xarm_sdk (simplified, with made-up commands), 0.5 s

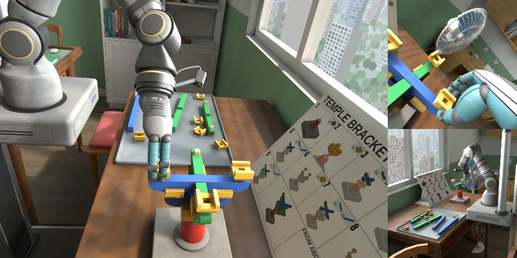R 392 -332 210, -2 -7 -100, 0 -100 7, 34, tips 13 15 105, 20 61 106, 5 61 105. Base. Camera 398 -684 493, 11 85 -51, 99 -7 10
arm.set_servo_cartesian([391.7, -332.4, 210.0, 175.8, 1.1, -0.1])
arm.set_gripper_position(357)
arm.move_thumb(12.9, 14.7, 104.8)
arm.move_index(19.8, 61.0, 105.8)
arm.move_middle(5.3, 61.4, 105.5)
base.move(0.0, 0.0, 0.0)

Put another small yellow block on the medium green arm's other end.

arm.set_servo_cartesian([393.7, -328.9, 225.3, 175.8, 1.1, 0.4])
arm.set_gripper_position(422)
arm.move_thumb(12.9, 13.0, 104.8)
arm.move_index(19.8, 65.4, 105.8)
arm.move_middle(5.3, 65.7, 105.5)
